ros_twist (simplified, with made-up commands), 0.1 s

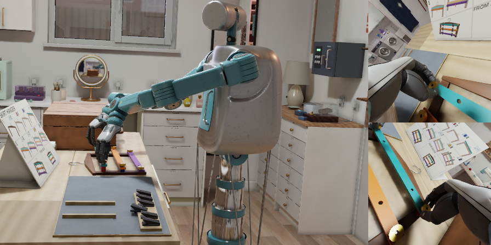R 566 -245 61, 0 0 -100, 88 47 0, 16, tips 16 30 124, 23 61 125, 6 62 126. L 538 71 63, 1 1 -100, -42 -91 -1, 16, tips 16 -32 124, 24 -63 125, 6 -64 125. Base. Camera 559 2048 530, -16 -97 -15, -99 16 5

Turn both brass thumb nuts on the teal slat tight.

right_twist: {linear: {x: 0.002, y: -0.002, z: 0.004}, angular: {x: 0.00, y: 0.01, z: -1.91}}
right_gripper: {position: 0.001}
right_thumb: {thumb_x: 0.004, thumb_y: 0.014, thumb_z: -0.010}
right_index: {index_x: 0.000, index_y: 0.000, index_z: 0.000}
right_middle: {middle_x: 0.003, middle_y: -0.015, middle_z: -0.011}
left_twist: {linear: {x: 0.000, y: 0.001, z: -0.004}, angular: {x: 0.02, y: 0.00, z: -1.82}}
left_gripper: {position: 0.001}
left_thumb: {thumb_x: 0.000, thumb_y: 0.000, thumb_z: 0.000}
left_index: {index_x: 0.000, index_y: 0.000, index_z: 0.000}
left_middle: {middle_x: 0.000, middle_y: 0.000, middle_z: 0.000}
cmd_vel: {linear: {x: 0.000, y: 0.000}, angular: {z: 0.00}}
